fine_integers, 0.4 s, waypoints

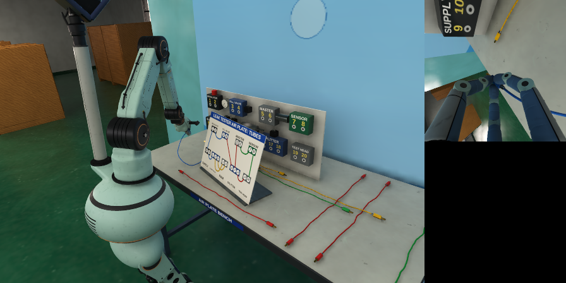R 471 331 135, 57 44 -69, -78 2 -63, 6, tips 0 -13 147, 12 -2 144, -8 2 143. Base. Camera -376 -929 738, 58 71 -41, 75 -66 -7
47125,33143,13538,-17689,15360,-1950,612,0,-1303,14719,1202,-159,14374,-786,162,14281,0,0,0

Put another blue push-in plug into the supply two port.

57270,29492,12002,-13924,18617,-2258,967,0,-1245,14719,-972,-417,13091,1389,-532,12663,-1,-3,0
